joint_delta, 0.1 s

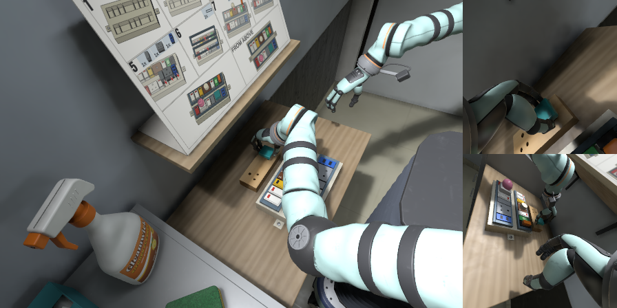R joints 19 64 -35 127 69 -63 27, 374 -206 121, 0 0 -100, 71 71 0, 43, tips 13 11 104, 18 68 105, 4 67 105. L joints 49 16 -59 81 38 -89 95, 516 0 54, 0 0 -100, -100 0 0, 35, tips 13 -15 104, 17 -62 105, 3 -62 105. Torso joints 291. Base. Camera 269 408 671, 43 -44 -79, -82 -56 -14

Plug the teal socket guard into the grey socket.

R500501500501500499501501t500500500i500499500m500500500 L508513513552538438521485t501479495i500514496m500507498
